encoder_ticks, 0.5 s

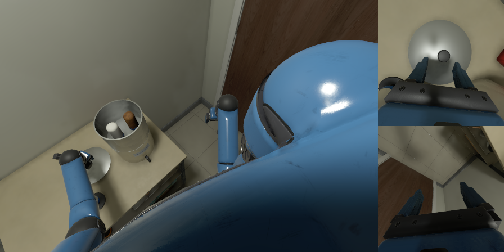R joints 38 -9 123 1 -97 -3, 360 -426 219, 24 -16 -96, 56 83 0, 91. L joints -3 20 63 -7 -64 -144, 617 217 83, 32 10 -94, 51 -86 8, 62. Torso joints 819. Base. Head -37 60. Camera 83 -40 948, 40 -30 -87, -61 -80 0
2477,1946,3442,2062,947,2013,91,2019,2271,2760,1966,1322,411,62,819,0,0,2048,1624,2732

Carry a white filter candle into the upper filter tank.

2255,1980,3512,2057,904,2588,76,2036,2123,3060,2002,1184,903,75,819,0,0,2048,1624,2732
